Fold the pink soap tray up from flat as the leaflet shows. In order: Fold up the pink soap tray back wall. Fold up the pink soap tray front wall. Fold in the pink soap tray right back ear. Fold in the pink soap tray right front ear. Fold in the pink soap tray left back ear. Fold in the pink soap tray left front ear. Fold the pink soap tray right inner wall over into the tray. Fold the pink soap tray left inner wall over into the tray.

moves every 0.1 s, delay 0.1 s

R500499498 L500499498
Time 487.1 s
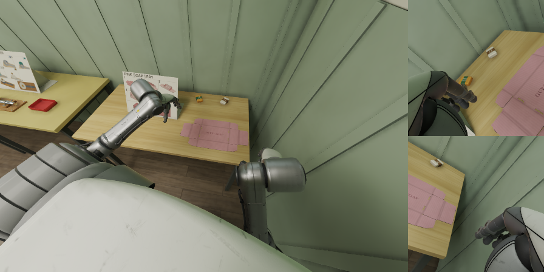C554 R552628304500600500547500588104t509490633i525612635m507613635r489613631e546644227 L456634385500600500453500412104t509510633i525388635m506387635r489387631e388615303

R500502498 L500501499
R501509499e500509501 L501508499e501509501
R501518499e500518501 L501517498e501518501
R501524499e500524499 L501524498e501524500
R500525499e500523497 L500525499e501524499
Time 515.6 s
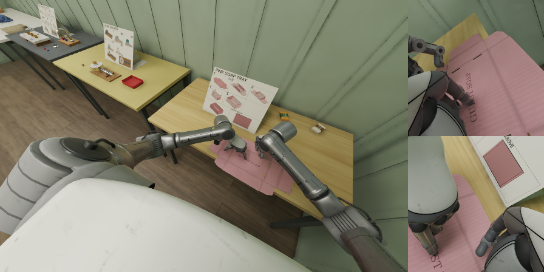C554 R572662344497594465507535593018t516527622i517575624m507547580r489543572e602618257 L544677346501600500409501541077t508513632i516389635m507453581r489457572e441624328

R507491545500514500500
R513509540500515500500
R516526533501515499500
R510540521501515499500
R501545510502513499500
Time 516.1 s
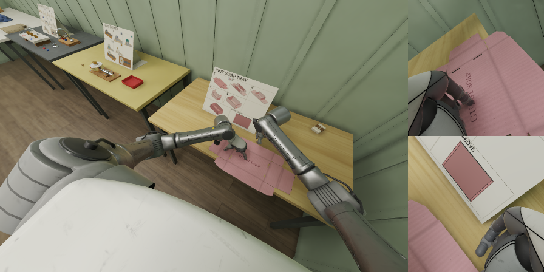C554 R577668362488593466531536588018t516527622i517575624m507547580r489543572e593614270 L544677345501600500409501541077t508513632i516389634m507453581r489457572e441624327

R497535502502509499500
R498521499
R498509496
R496504493
R495502490
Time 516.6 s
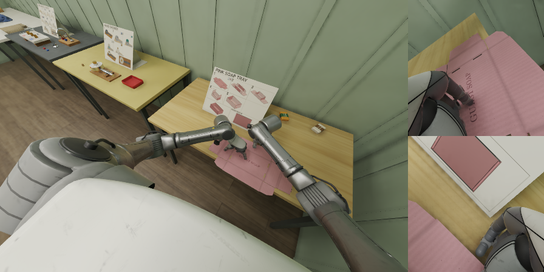C554 R575678362486594469538534586018t516527622i517575624m507547580r489543572e589618269 L544678345501600500409501541077t508513632i516389634m507453581r489457572e441624327

R495502490
R497502493
hold
hold
Ri500499500
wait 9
R501501498i500499500
R503498495
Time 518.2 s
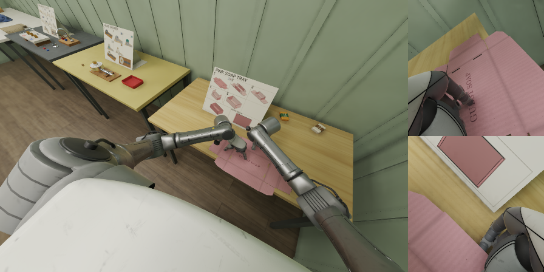C554 R573678359486594469538534586018t516527622i517575624m507547580r489543572e589619266 L544677345501600500409501541077t508513632i516389634m507453581r489457572e441624327

R505494492
R504491493
R501490496
R499490497i500498499
R499490497
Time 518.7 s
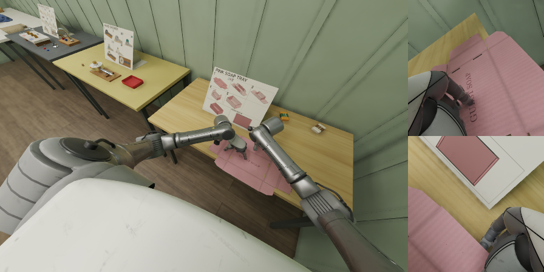C554 R574674356486594469538534586019t516527622i517577624m507547580r489543572e592620264 L544677345501600500409501541077t508513632i516388634m507453581r489457572e441624327

R498489496i501496499e506498499
R498488495
R497488492500499500500i501495498
R496488490500497500500
R498488485500491500500i501493497
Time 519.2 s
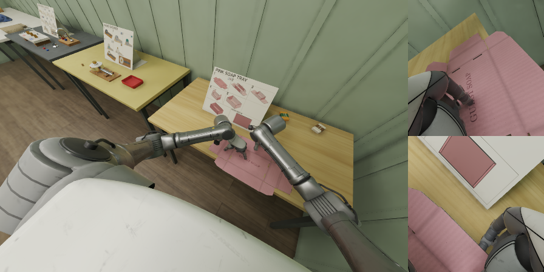C554 R572669353487594469537534586020t516527622i517578625m507547580r489543572e594620262 L544677345501600500409501541077t508513632i516389634m507453581r489457572e441624327

R501490481500486500500
R502494480499486501500i501492497
R502498483499488501500
R502499485499490500500
R501500485499489500500
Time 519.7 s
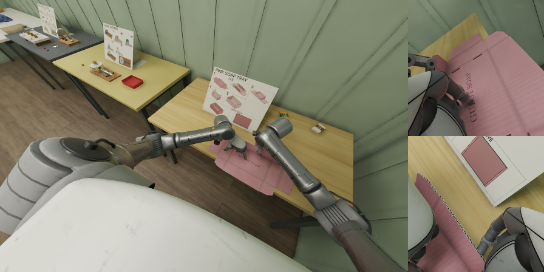C554 R573665345494594467517534592018t516527622i517575623m507547580r489543572e601620255 L544677345501600500409501541077t508513632i516389634m507453581r489457572e441624327

R500504481499487501500
R500507479499487501500i500494499
R500506484500491501500
hold
Ri500496499
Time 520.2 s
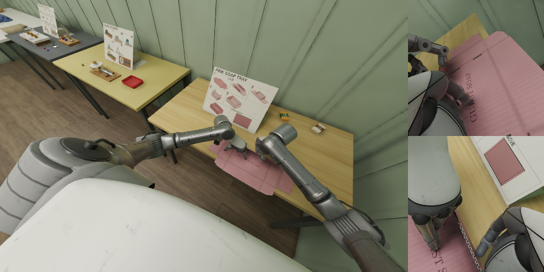C554 R573666338499594467502533594018t516527622i517574623m507547580r489543572e605621250 L544677345501600500409501541077t508513632i516389634m507453581r489457572e441624328

hold
Lr501499500
R500502498499500500500i500496500
hold
R500503498
hold
Ri500496499 Li498514503
hold
hold
hold
Ri500497500
Li499514503r499500500
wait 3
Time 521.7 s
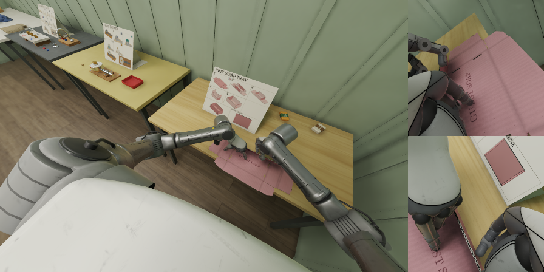C554 R573666338499594466502534594018t516527622i517575623m507547580r489543572e605621250 L544677345501600500409501541077t508513632i516389634m507453581r489456571e441624327

hold
Lr501500500
hold
Ri500498500
hold
hold
hold
Lr500501500
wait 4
Lr500499500
Ri500498500
hold
hold
hold
R502486491506502499500
R502472481514504498500i500499500
R492476468518506497500
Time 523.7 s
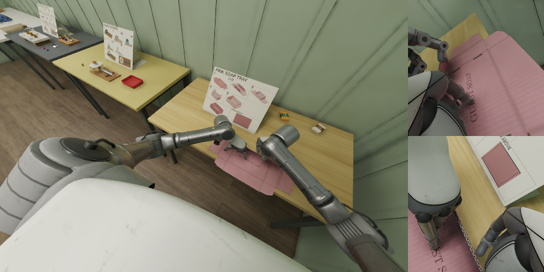C554 R573660334500597475505525597018t516527622i517574624m507547580r489543572e607622243 L544677345501600500409501540077t508513632i517388634m507453581r489456571e441624327

R479493460518506498500
R468506458518506498500i500501500
R464511459518506498500e474527442
R460514464518506498500e467525445
R458517471518506498500e460523448
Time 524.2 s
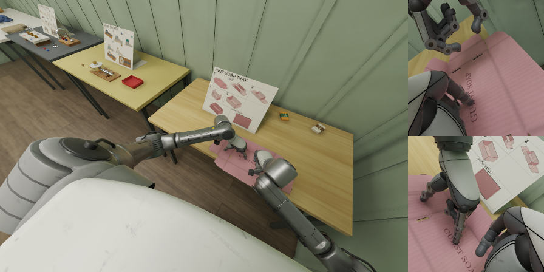C554 R558661317504600508516492598018t516527622i517575624m507547580r489543572e597635215 L544677346501600500409501540077t508514632i517389635m507453581r489456571e441624328

R456523480519506497500e454520455 L497514501
R458530488519506497500e454516460
R471540495519506498500e461511465
R486546501518505498500e473506474
R499536506512502499500e488502489 Li498514503
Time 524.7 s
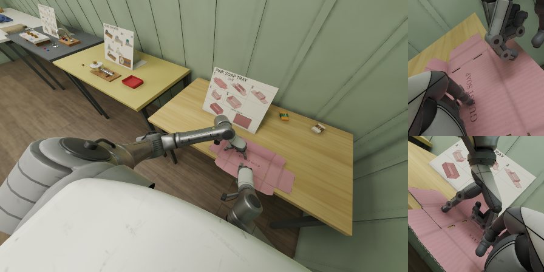C554 R543676313512592538525460588018t516527622i517575624m507547580r489543572e577642197 L545677346501600500409501540077t508513632i517388634m507453581r489456571e442624328

R506518511
R508504513499500501500
R506498510496500501500
R504492506493500502500
R502489503491500503500
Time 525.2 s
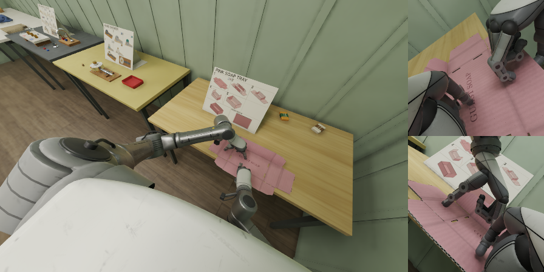C554 R545680317511592537525461589020t515525623i517575624m507547580r489543572e578642200 L545677346501600500409501540077t508513632i516388634m507453581r489456571e442624328

R501487503491500503500t500501499
R501486504491500502500
R503486504490500502500t501502499
R503486504490500502500t501503498
R504487505t501504498
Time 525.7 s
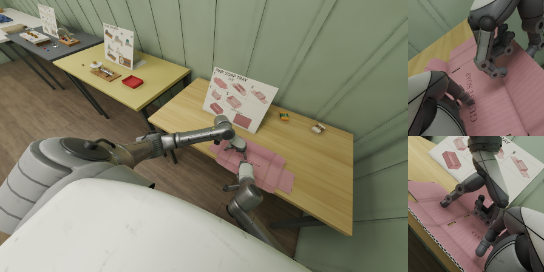C554 R546674318506597522527477594021t515524623i517575624m507547580r489543572e579642208 L544677346501600500409501540077t508513632i517388634m507453581r489456571e441624328

R504487506497500501500
R507487507499499500500t501505498
R510487507499498500500
R518489506500494500500e525492507
R525490505500491500500t501505499e537486503 Li498514503
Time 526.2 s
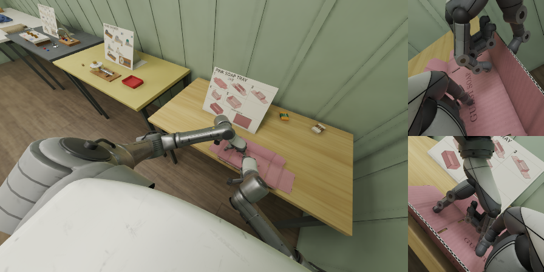C554 R550668321505598520523479595019t516526622i517575624m507547580r489543572e584641212 L545677346501600500409501540077t508513632i516388634m507453581r489456571e442624328

R532493504500488500500
R535496505500487501500
R534502506499488501500
R531505507499490500500
R520505504500493500500
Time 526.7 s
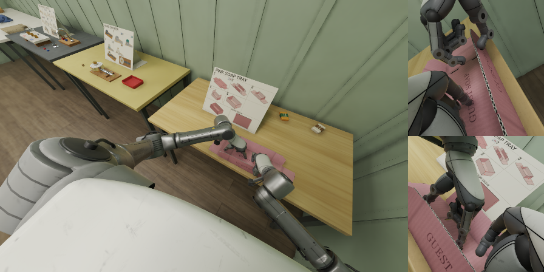C554 R565667324501598520504480598017t516528621i517575624m507547580r489543572e604631212 L544678346501600500408501540077t508513632i515388634m507453581r489456571e441624328

R510503502 Li500514503
Rt500501500 Li501514503
hold
Rt500500501
R501501500t500500501
Li501514503
Rt500499501
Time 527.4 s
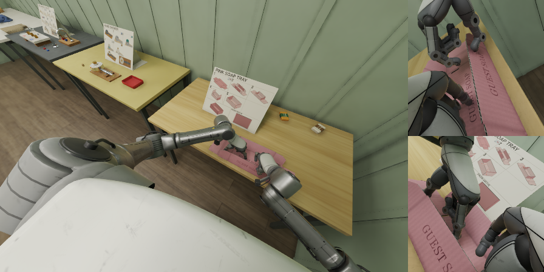C554 R567667324500598521501479598017t516528622i517575624m507547580r489543572e607629211 L545678346501600500408501540077t508513632i515388634m507453581r489456571e441624328

Li502514504
Rt500499501
Rt500499501
hold
hold
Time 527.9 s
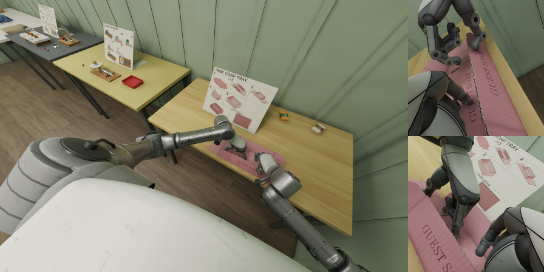C554 R567667324500598521501479598018t516527623i517575624m507547580r489543572e607629211 L544678346501600500408501539076t508513632i516388634m507453581r489456571e441624328

R509490499498499501500t499496500i499503500
R522473496495498504500t499491500i499507500
R536462495493497505500t498487502i499510502 Li502514503
R543463496492497506500t497487505i499511505
R548473500492497506500t497490508i500507507
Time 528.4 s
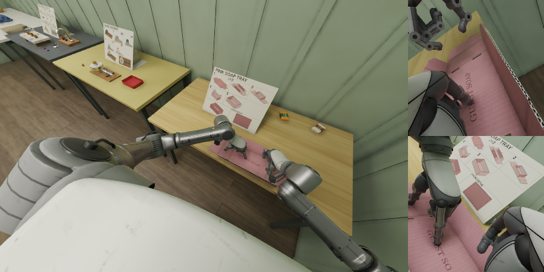C554 R579655322494599513499487599036t513514625i516585626m507547580r489543572e622617212 L544677346501600500408501539076t508513632i516388634m507453581r489456571e441624327

R553484505492497506500t498493508i500509509e543448505
R556496509492497506500e536450508
R557504511492497506500t500499502e527456511
R551516511492497506500t500499500e516470513
R542529509492497506500t500501500
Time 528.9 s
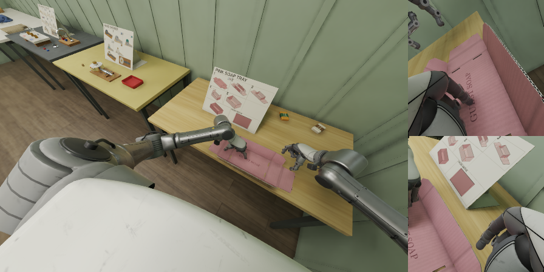C554 R605654325483598498494501600047t512508633i516594635m507547580r489543572e637595216 L544678346501600500408501539077t508513632i516388634m507453581r489456571e441624327

R527543506492497506500
R513551504493497505500
R500539496495498503500
R493513488500499501500
R488494482503500500500
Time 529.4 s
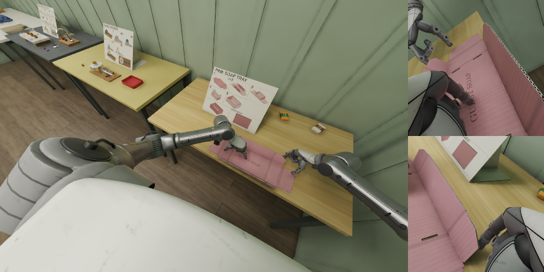C554 R611672323475596488489509599046t512509633i516594635m507547580r489543572e636596221 L544677345501600500408501539077t508513632i517388634m507453581r489456571e440624327

R485488481504500501500
R481489484504500501500
R476489489504500501500
R471491496503500501500i501499499
R468494505503500501500
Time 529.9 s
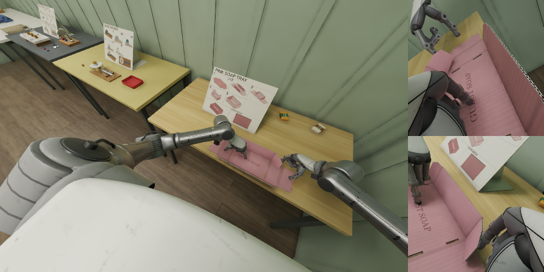C554 R601666317474597495489502599046t512508633i516594635m507547580r489543572e635598211 L544678346501600500408501539077t508513632i516388634m507453581r489456571e440624327

R468498514504500500500
R471503521504500500500
R477507524504500501500
R485509524504500501500
R492509519504500500500i500501501
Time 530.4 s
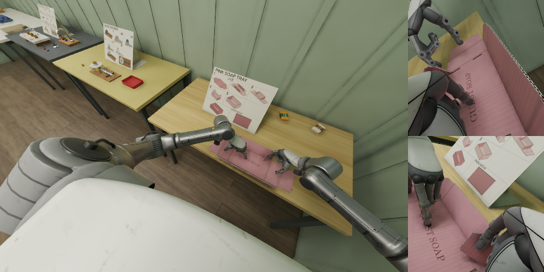C554 R588668327473596501489496599045t512508633i517593634m507547580r489543572e628608218 L544678346501600500408501539077t508513632i516388634m507453581r489456571e441624327

R496507514504500500500i500502501
R494492506503500500500
R488470498502500499500
R486458484501500497500
R488462469
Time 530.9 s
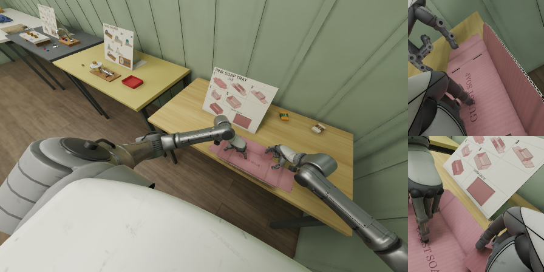C554 R584660328475597506489491599046t512508633i517594635m507547580r489543572e628609217 L544678346501600500408501539077t508513632i516388634m507453581r489456571e441624327

R493475456500500498500
R498489448500500498500i500499500
R500498444500500498500
R501501443500500498500
R499503444500500498500
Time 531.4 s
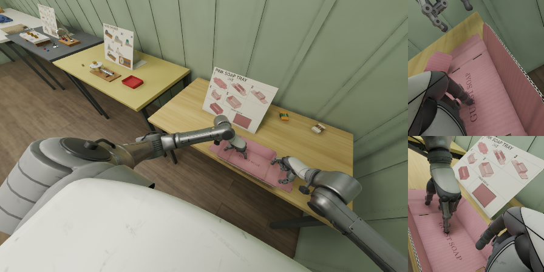C554 R582653303479598508490490599046t512508633i517594635m507547580r489543572e629605193 L544678346501600500408501539077t508513632i516388634m507453581r489456571e441624327

R499506444500500498500
R498516450500500498500e491488451
R498531460500500498500
R498544475500500498500
R499552488500500498500
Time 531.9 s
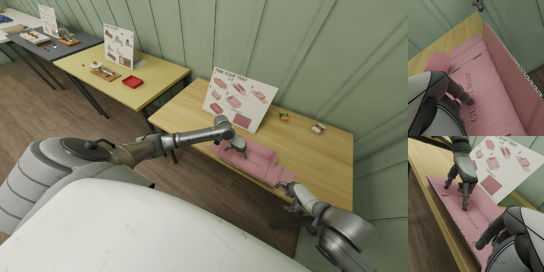C554 R582664281483598509490489599046t512508633i517593635m507547580r489543572e623603171 L544677346501600500408501539077t508513632i516388634m507453581r489456571e441624328

R502538501498500498500
R507512511495500498500
R510491519493500498500
R509484522493500499500
R506484525493500499500
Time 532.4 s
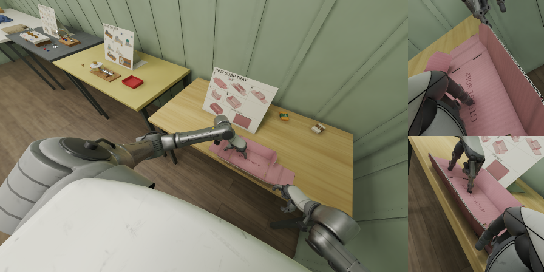C554 R585671286486599501489497599045t512508633i517592635m507547580r489543572e625605179 L544677346501600500408501539077t508513632i516388634m507453581r489456571e441624328

R501484529493500499500i499502499
R492486530493500499500
R483489529493500499500i499503499
R474494525493500499500i500503500
R468498519493499499500i500503500
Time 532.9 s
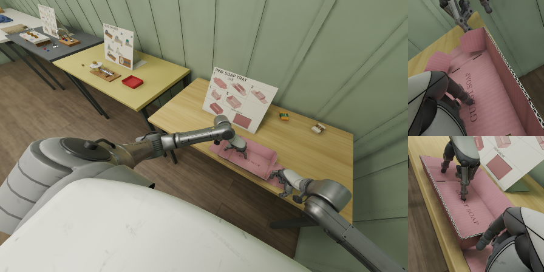C554 R580665299487599489490510599046t512508633i515593634m507547580r489543572e628608201 L544677346501600500408501539077t508513632i516388634m507453581r489456571e441624327

R468501512493499499500
R471503506493500499500i501502500
R478504501493500499500
R484503499493500499500
R491502499495500500500i501500500
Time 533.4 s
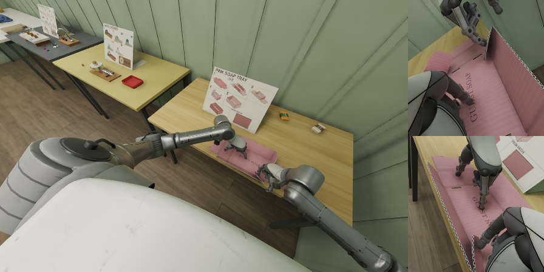C554 R567666301489597477490522597047t512508633i516596634m507547580r489543572e623615214 L544677346501600500408501539077t508513632i516388634m507453581r489456571e441624327

R496501500497500500500i501499500
hold
Ri500498500
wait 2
Ri500498501
R500501501
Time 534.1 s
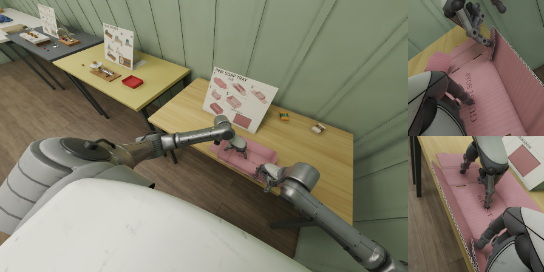C554 R566666301489596474490525596046t512508633i516595634m507547580r489543572e623615216 L544677346501600500408501539077t508513632i516388634m507453581r489456571e441624327

hold
hold
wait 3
Ri500500499
hold
hold
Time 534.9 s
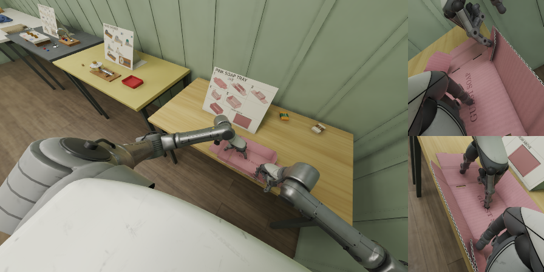C554 R566666301489596474490525596046t512508633i516594634m507547580r489543572e623615216 L544677346501600500408501539077t508513632i516388634m507453581r489456571e441624327

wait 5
Ri500499501
hold
hold
R497498504500502497500
R492495510501504494500
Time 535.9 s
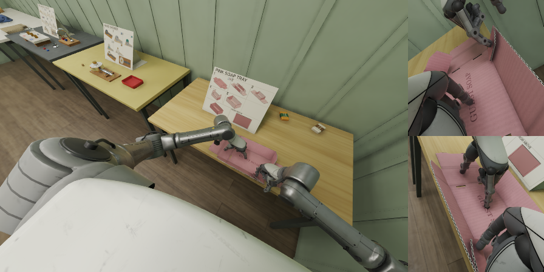C554 R566666302489596474490525596046t512508633i516593635m507547580r489543572e622616216 L544677346501600500408501539077t508513632i516388634m507453581r489456571e441624327

R488492515501506491500
R487492516501506490500
R491508512505506493500i500501499e486512509
R496529505512504497500e486515480
R504531505509502499500i500501500e492510481
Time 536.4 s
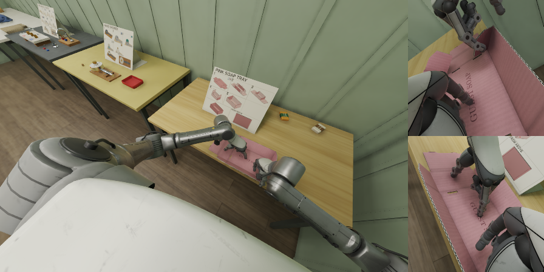C554 R563667308499598480503520598046t512508633i516593635m507547580r489543572e615622221 L545677345501600500408501539077t508513632i516388634m507453581r489456571e441624327

R511517512499500500500
R514502520489500500500
R512497519484500501500
R510497514483500501500
R510499509484500500500
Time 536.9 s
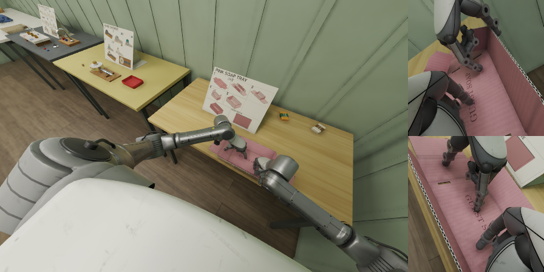C554 R568673314498595470504530595047t512507633i516594635m507547580r489543572e616618233 L544677346501600500408501539077t508513632i516388634m507453581r489456571e441624327

R508502505488500500500
R505506502493500500500
R503510500496500500500
R502512498i498505499
Rt500502500i498507500
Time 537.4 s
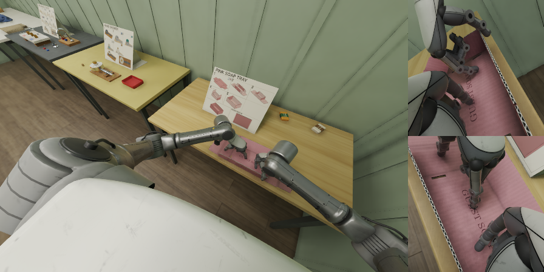C554 R570673317498591458503542591045t511507633i518588634m507547580r489543572e616616240 L545678346501600500408501539076t508513632i516387634m507453581r489456571e442624327

R502511495i498509500
Rt501503500i498511500
Ri498513500
Ri497514501
Rt500503501i497515501
Ri497516501
Ri497518500
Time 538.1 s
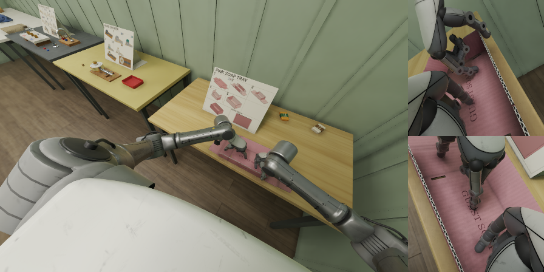C554 R570673317498591459503541591044t512507633i517587635m507547580r489543572e617616239 L545677346501600500408501539076t508513632i516387634m507453581r489456571e442624328

Ri497519499
Rt500503500i497520498
Ri497522498
Ri497523497
Ri497524497
Ri497525497
Ri497525497 L497507499500498504500t501490503i501514504
Ri497526496 L498486497498492505500t502488502i501513502
Ri497528496 L499464497495487505500t502486502i500515502
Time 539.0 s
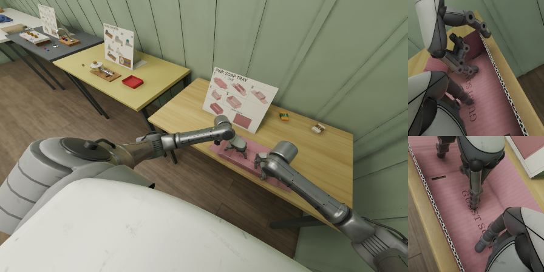C554 R570672317498591459502541591043t512508633i517588634m507547580r489543572e616616239 L544676345499600499406499535065t509506634i517396636m507453581r489456571e441624327

Rt500502499i496529496 L500447504494484504500t502489500i500509499
Ri496531496 L498448515494484504500t502491499i500503499
Ri496531495 L494462533494484504500t501497500i500502500
Ri496531495 L491479548494484503500t501497499i500502499
Ri496532494 L490493556494483502500t500491500i500510500m500500499r500500499
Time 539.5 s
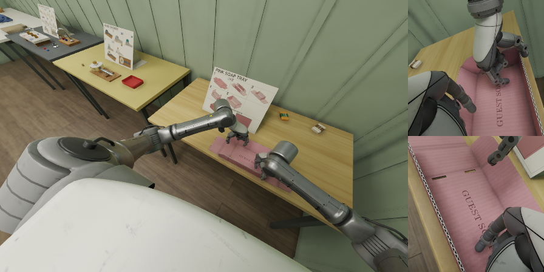C554 R570672317498591459502541591042t512510633i517589634m507547580r489543572e616616239 L541655356495599488400496508049t511494634i516405636m507453581r489456571e440618334

L489505556494484502500t500498500i499500500r500501500
Rt500500501 L490521549494484503500t500501500i500499500r500501500
Ri497533494 L492535538494484503500i500496499r500500501
Rt500499501i497534494 L495549521495483502500m500500501
Ri497534493 L497548506496485501500
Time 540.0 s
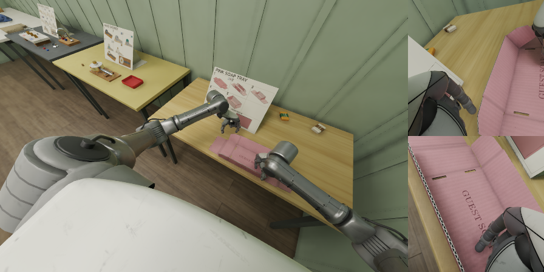C554 R570672316498591459502541591044t512508633i517589634m507547580r489543572e616616238 L537667377496597474403491480046t512492633i516407635m507453580r489457572e445616335

Ri496535493 L492526490499491500500
L489500482501497498500
Ri496536493 L488487479502500496500
L493485479502501496500e481510486
Rt500501499 L499486477501500496500
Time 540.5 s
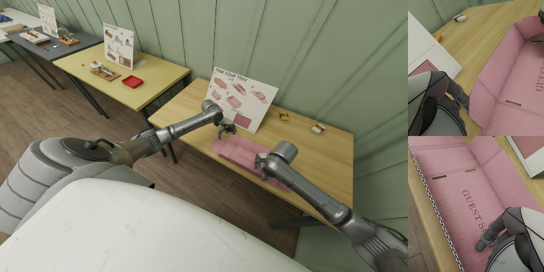C554 R570672316498591459503542591045t512508634i516589634m507547580r489543572e617616239 L533669370502597475404495472047t512492633i516406634m507453581r489457572e436623328

L506488475500500497500
L515491474500501497500
Rt500501500i497536493 L523495475501501496500
L530502479501501496500
L531507486501500496500
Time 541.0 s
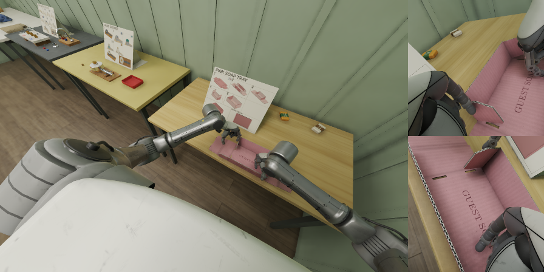C554 R570672316498591459502541591044t512508633i516590634m507547580r489543572e617616239 L541665358508597476404501472046t512492633i516408634m507453581r489457572e437628322

L529510493501500496500
L523511498501500496500i500498500
L516511501501500497500
L510503500502500497500
L504481491502500498500i500498500
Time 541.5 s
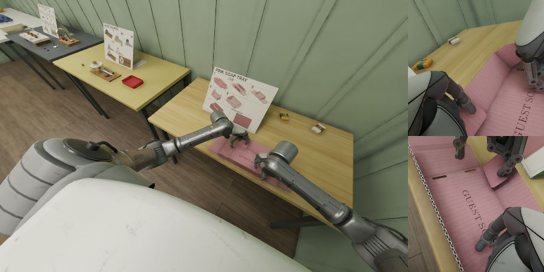C554 R570672316498591459502541591044t512508633i517590634m507547580r489543572e616616239 L551669356514596478404507472046t512492633i516407635m507453581r489457572e444630320

L496463481502500499500
L484459476502500500500
L472468475502500501500
Rt500500501 L460481477502500501500i500501500
L452492479502500501500
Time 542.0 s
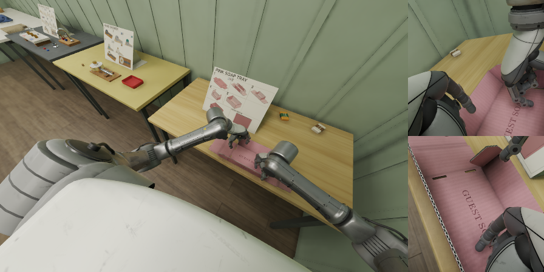C554 R570672317498591459502541591044t512508633i517590634m507547580r489543572e616616239 L541653346515597483404510472047t512492633i516405635m507453581r489457572e433631316

L448496480502500501500e452501476
L448497480
L449497480501500501500
L452502482502500501500
L460518485
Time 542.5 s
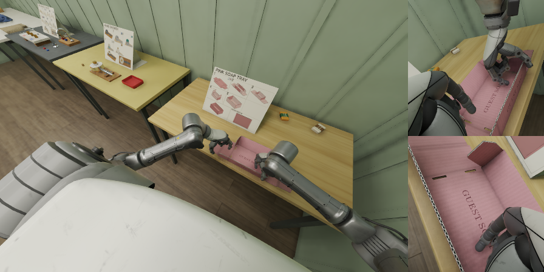C554 R570672317498591459502541591045t512507634i517590634m507547580r489543572e617616239 L515652336515598487405511472047t512492633i516406635m507453581r489457572e408630303

Rt500501499 L471535489501500501500
Ri497535492 L485547494502500502500
Rt500501499 L496546501
Rt500501500 L506528510500500504500e513506501
L513507518499500506500
